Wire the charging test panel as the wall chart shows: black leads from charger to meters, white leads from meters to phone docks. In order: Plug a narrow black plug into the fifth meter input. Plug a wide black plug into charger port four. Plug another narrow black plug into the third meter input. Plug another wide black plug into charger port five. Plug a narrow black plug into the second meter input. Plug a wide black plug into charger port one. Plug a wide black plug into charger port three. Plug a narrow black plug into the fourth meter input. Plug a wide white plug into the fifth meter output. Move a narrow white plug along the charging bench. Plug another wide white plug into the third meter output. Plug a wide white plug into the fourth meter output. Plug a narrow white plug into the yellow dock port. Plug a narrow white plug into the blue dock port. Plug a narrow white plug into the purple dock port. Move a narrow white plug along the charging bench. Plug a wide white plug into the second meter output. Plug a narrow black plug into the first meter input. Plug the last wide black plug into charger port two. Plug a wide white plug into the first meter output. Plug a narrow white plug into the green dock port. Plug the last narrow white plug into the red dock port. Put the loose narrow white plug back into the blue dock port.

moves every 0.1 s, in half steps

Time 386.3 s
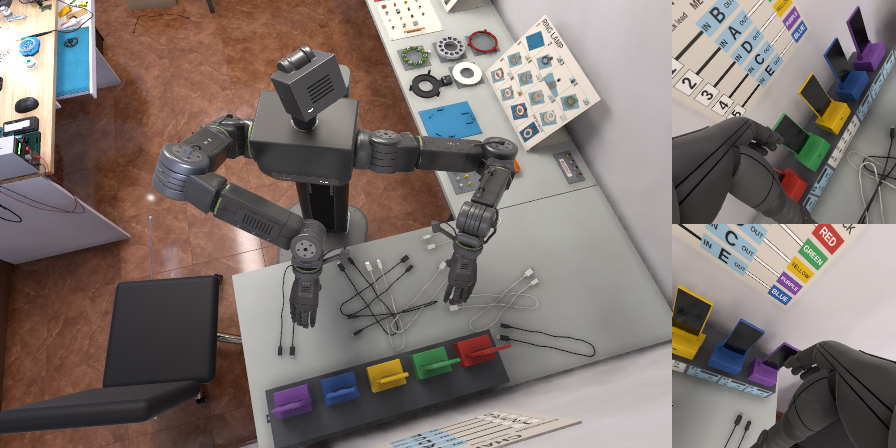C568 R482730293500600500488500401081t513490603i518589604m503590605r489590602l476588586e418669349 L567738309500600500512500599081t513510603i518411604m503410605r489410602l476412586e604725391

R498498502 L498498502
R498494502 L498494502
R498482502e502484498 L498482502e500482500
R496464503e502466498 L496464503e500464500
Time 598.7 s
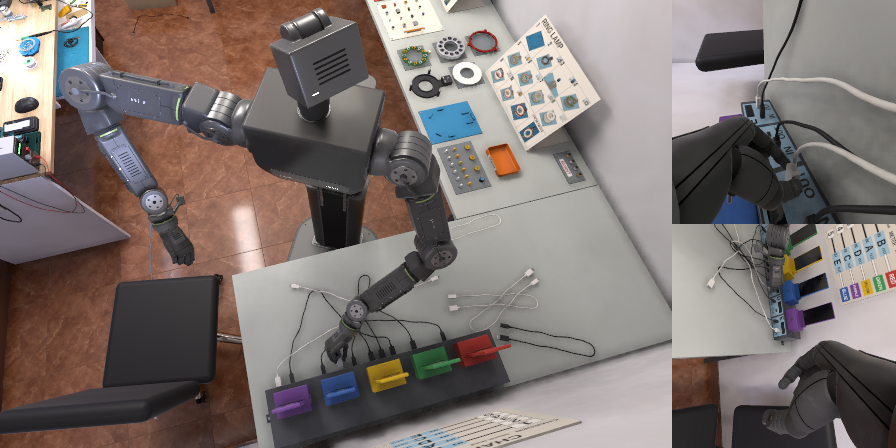C568 R385765332473590467577500436015t513520605i513559605m506537562r492534555l482533550e359669404 L498820265519568429597499525006t514474604i513448605m506463554r491464548l481465544e563744334

Lt501493498i501507498r500500501l501501501
Lt500491498i501509498l501501500
Lt499490497i501510497m500500499r500500499
Lt499489497i501511497l500499499
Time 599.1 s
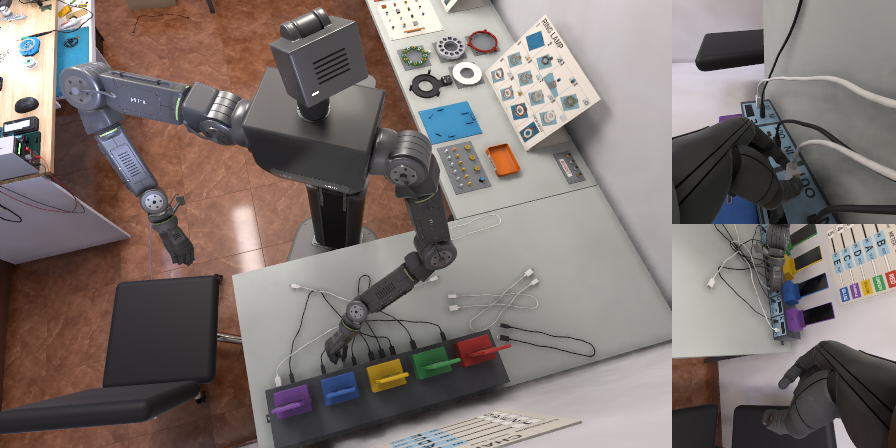C568 R385765332473590467577500436015t513520605i513559605m506537562r492534555l482533550e359669404 L498820265519568430597499525005t515473604i513448605m506463554r491464549l482466544e563744333

Lt499488496i502513496
Lt500483494i503518494
L506498499t502472487i506528486
L508496498t503465481i508534479
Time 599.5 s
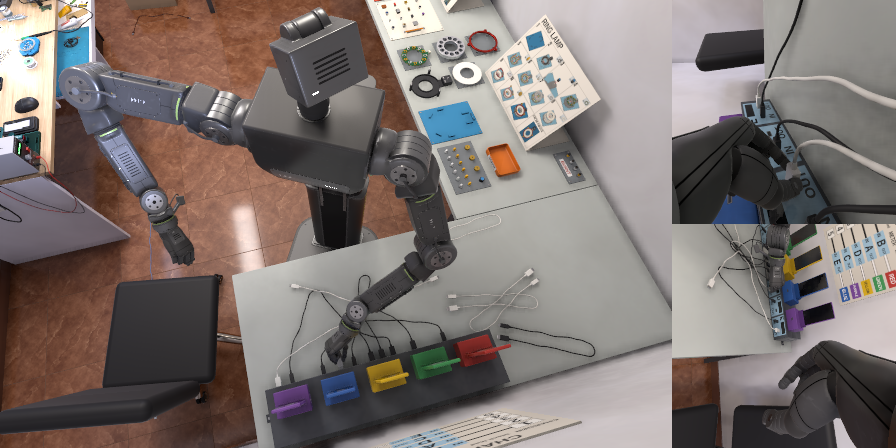C568 R385765332473590467577500436015t513520605i513559605m506537562r492534555l482533550e359669404 L498820265519568429597499525004t514473604i513449605m506463553r491464548l482465543e563744333

Li508534479
L507498497i508535479
L507500495500500500500
Lm500499499l500500499
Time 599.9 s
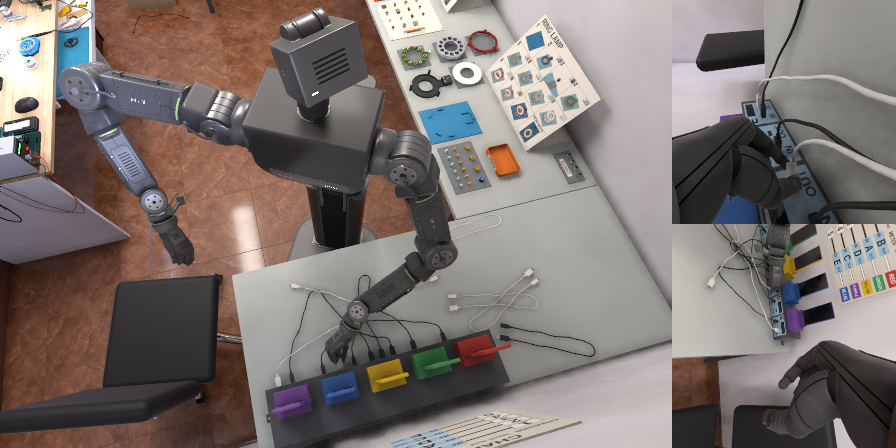C568 R385765332473590467577499436015t513520605i513559605m506537562r492534555l482533550e359669404 L498820265519568430597499525003t514472604i513449605m506463553r491464548l482465543e563744333

L509500492502502498500
L508500488501502496500
L509498486501504496500
L511498484501502496500
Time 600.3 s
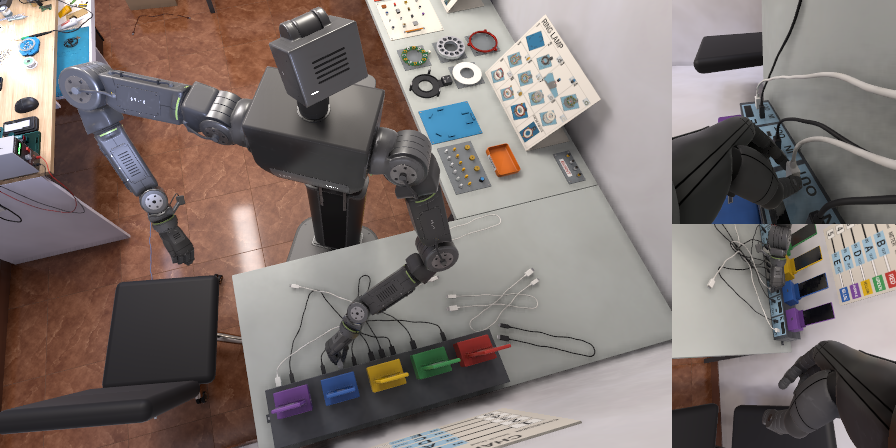C568 R385765332473590467577499436015t513520605i513559605m506537562r492534555l482533550e359669404 L498820265519569430597497523004t515471603i513449605m506462552r491464547l481465542e564743331

L513500483499504496500e504488477
L512500479499502496500e501486473
L514502479501502496500e501484471
L514500477501502496500t501468482i508536478e501486473
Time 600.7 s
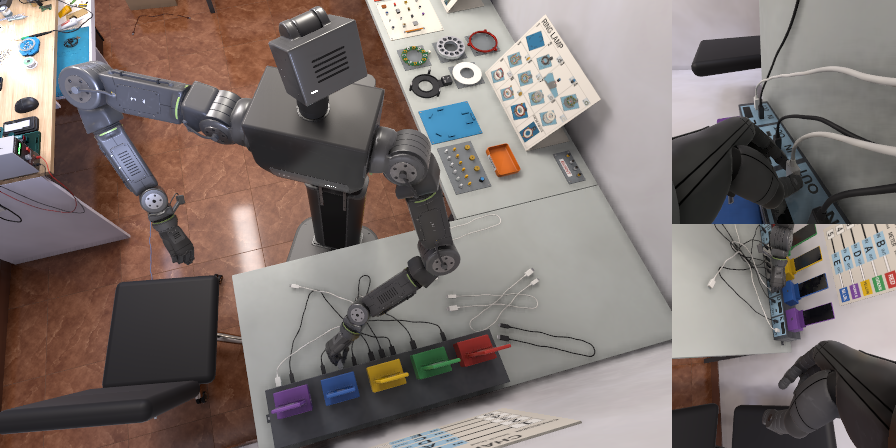C568 R385765333473590467577499436015t513520605i513559605m506537562r492534555l482533550e359668404 L498819264518569430598495520003t516471603i513448606m506462552r491464547l481465542e564741328

hold
Lt501468482
hold
hold
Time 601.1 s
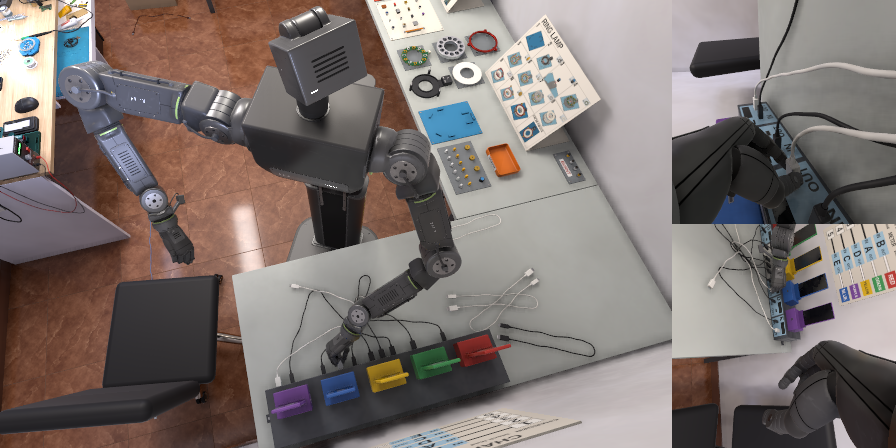C568 R385765333473590467577499436015t513520605i513559605m506537562r492534555l482533550e359668404 L499819263518569430598494519002t518469603i513447606m506462552r491464547l481465542e565740326

L511502492t499483494i503521492
L508502498t499501500i500501500
L506502501t499502500i501500500
L506502499t499503500i500500499
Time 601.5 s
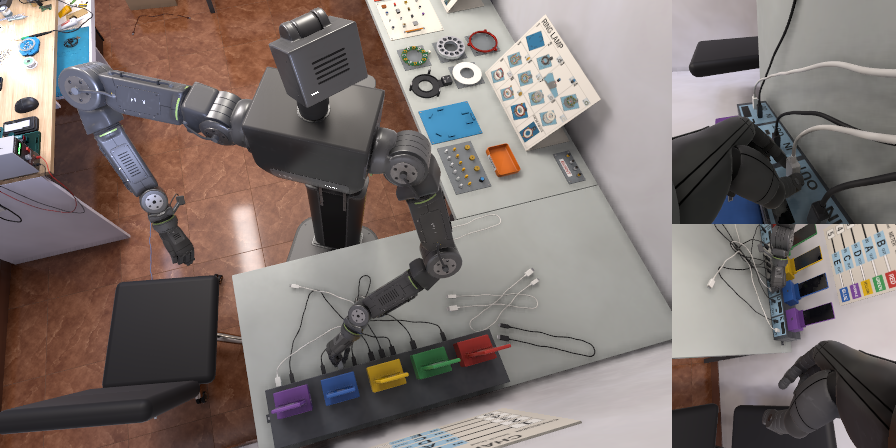C568 R385765332473590467577500436015t513520605i513559605m506537562r492534555l482533550e359668404 L499819263519569430598494520006t518471603i513445606m506462552r491464547l481465542e565740326

Lt499502500i500500499
Lt500502500i500499500
Lt498506501i500496500m500501504r500500501l500501503
L501500504t496507502m500501505r500502505
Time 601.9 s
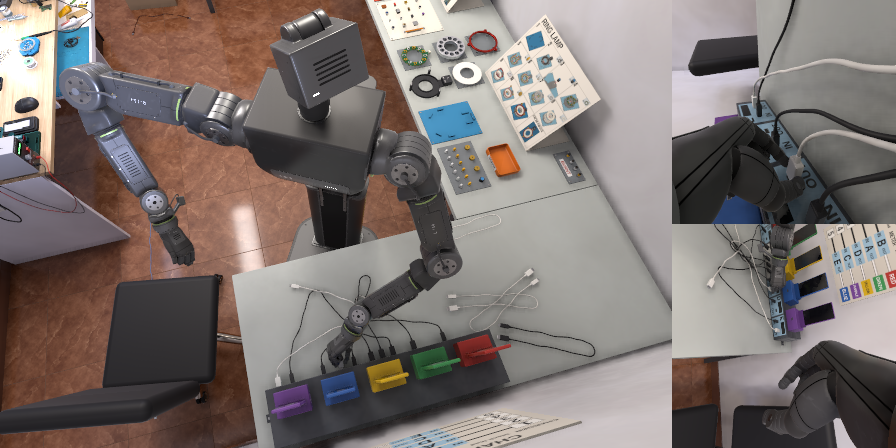C568 R385765332473590467577500436015t513520605i513559605m506537562r492534555l482533550e359669404 L499819263519569430598494520010t517475603i513442606m506462554r491464548l481465544e565740326

L498502511498498502500t496505501i500498499l501502505
L496504519495496507500m499500505r500501503l500500503
L493504528494494509500i500501500m499500505r500500502l500500502
L493504528494494509500t499500500m500500502r500500502l500500501
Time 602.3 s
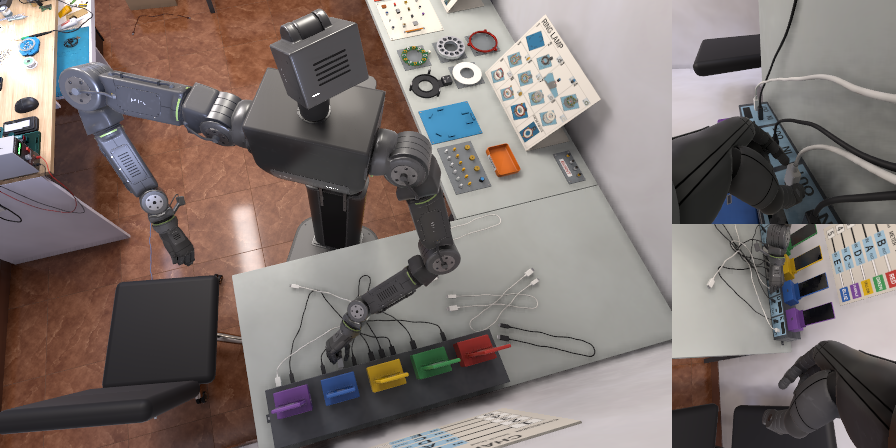C568 R385765332473590467577500436015t513520605i513559605m506537562r492534555l482533550e359669404 L498820266518568429597498523014t514479604i513441605m505463560r491466552l481466547e565742330

L496502521495494507500m500500502r500501502l500500501
Lr500500502
Lr500500502l501500501
L502500500m500500501l501501502
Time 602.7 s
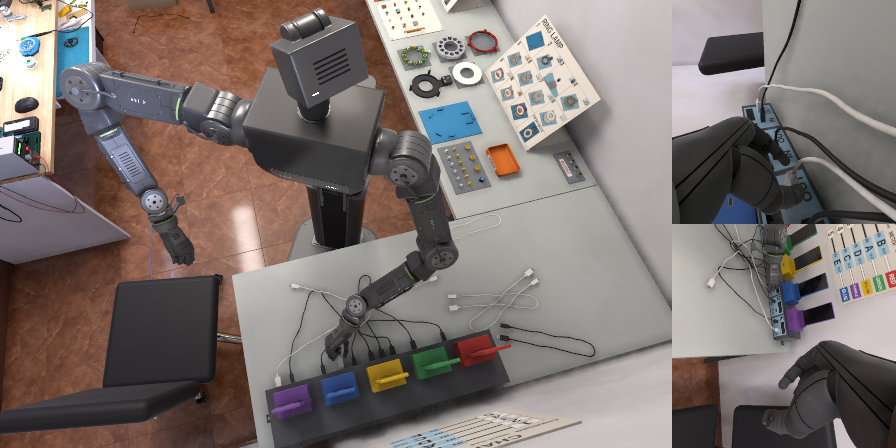C568 R385765332473590467577500436015t513520605i513559605m506537562r492534555l482533550e359669404 L498820268518567428597500525014t513479604i513442605m505463561r491466555l482466549e564744333

hold
Lt500498500i500503500
L505500503t500496500i500506500
L505502503
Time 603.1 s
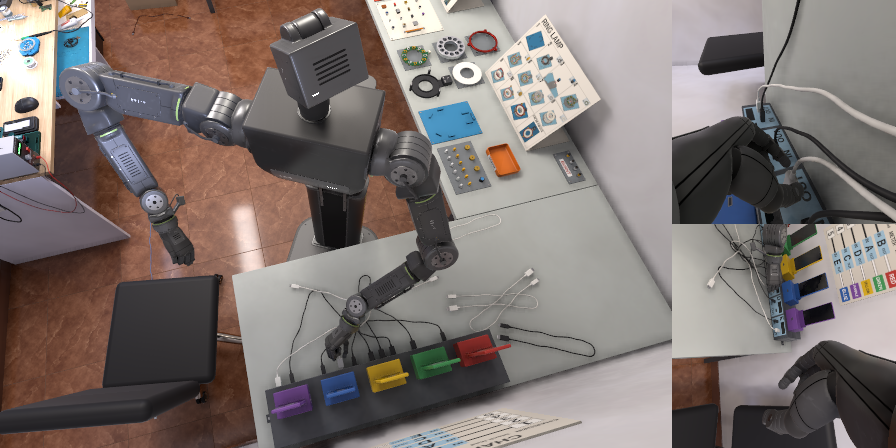C568 R385765332473590467577500436015t513520605i513559605m506537562r492534555l482533550e359669404 L498821268518567428597500525010t513477604i513445606m505463562r492466556l482467550e564744333

Lt499496500i500506500
L505502503i501506500
Lt500497500i501506500
Lt500496500i500501499
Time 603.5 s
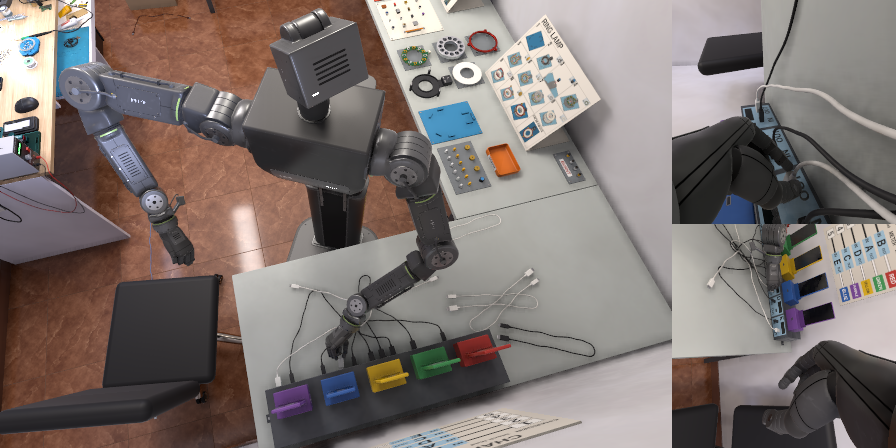C568 R385765332473590467577500436015t513520605i513559605m506537562r492534555l482533550e359669404 L498821268518567428597500525005t513473604i513450606m505463562r491466556l482467550e564744333

hold
Lt500496500
Lt500497499i501506499
Lt501492497i502511497m500500498r500500498l500500498
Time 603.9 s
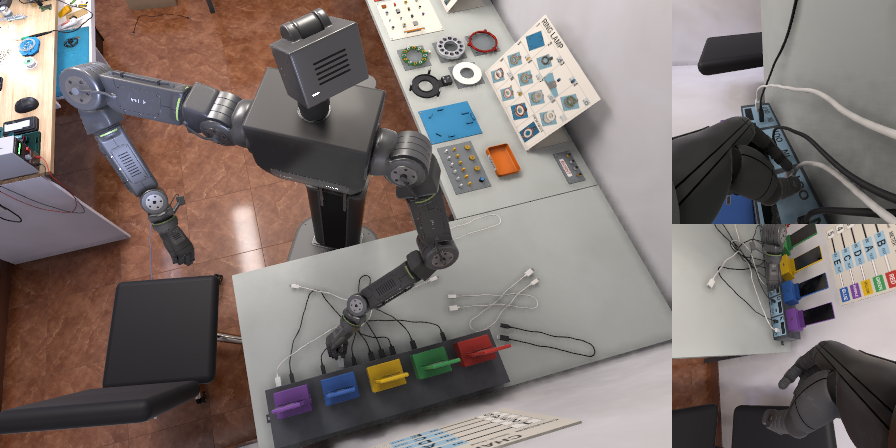C568 R385765332473590467577500436015t513520605i513559605m506537562r492534555l482533550e359669404 L498821268518567428597500525002t513471604i513450605m505463562r492466556l482467550e564744333

L500498498t501492497i502512497m500500497l501500498
L498496498t501492497i502511496r500500497
L499494496m500500497l501500498
L499494496t501492498i501509497r500500498
